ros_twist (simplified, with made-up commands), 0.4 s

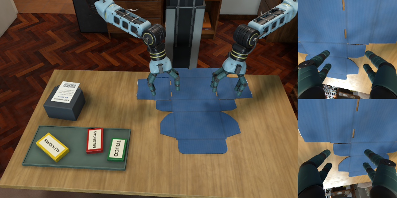R 531 -120 79, 25 20 -95, -11 98 18, 79, tips 19 -47 131, 19 48 131, -19 48 131, -19 -48 131. L 530 122 75, 23 -18 -96, 3 98 -17, 83, tips 19 49 131, 19 -50 131, -19 -50 131, -19 49 131. Base. Camera 1279 -147 802, -69 -4 -73, -3 100 -2

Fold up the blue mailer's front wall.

right_twist: {linear: {x: -0.158, y: 0.022, z: 0.005}, angular: {x: -0.48, y: -0.17, z: 0.88}}
right_gripper: {position: 0.049}
right_thumb: {thumb_x: 0.000, thumb_y: 0.028, thumb_z: -0.002}
right_index: {index_x: 0.000, index_y: -0.042, index_z: -0.005}
right_middle: {middle_x: 0.000, middle_y: -0.042, middle_z: -0.005}
right_ring: {ring_x: 0.000, ring_y: 0.042, ring_z: -0.005}
left_twist: {linear: {x: -0.076, y: -0.112, z: -0.101}, angular: {x: 0.35, y: 0.45, z: 0.05}}
left_gripper: {position: 0.084}
left_thumb: {thumb_x: 0.000, thumb_y: 0.000, thumb_z: 0.000}
left_index: {index_x: 0.000, index_y: 0.000, index_z: 0.000}
left_middle: {middle_x: 0.000, middle_y: 0.000, middle_z: 0.000}
left_ring: {ring_x: 0.000, ring_y: 0.002, ring_z: 0.000}
cmd_vel: {linear: {x: 0.000, y: 0.000}, angular: {z: 0.000}}
